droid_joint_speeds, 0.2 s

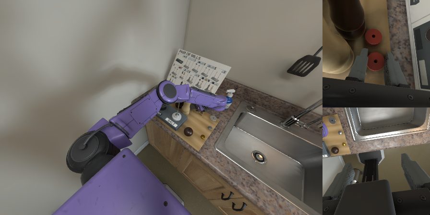R joints 142 0 18 26 59 -160 79, 552 -199 487, 0 0 -100, 0 -100 0, 94. L joints 95 6 51 53 47 107 92, 647 227 32, 14 68 -72, 98 -20 0, 33. Torso joints 804. Base. Head 41 49. Camera 109 51 603, 50 43 -75, 66 -75 0

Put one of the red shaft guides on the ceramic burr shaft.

[0.04, 0.01, -0.01, 0.07, -0.07, 0.09, -0.07, 0.00, 0.39, 0.09, 0.00, 0.29, 0.05, 0.21, -0.18, 0.75, 0.000, 0.000, 0.000, 0.00, 0.00, 0.00]
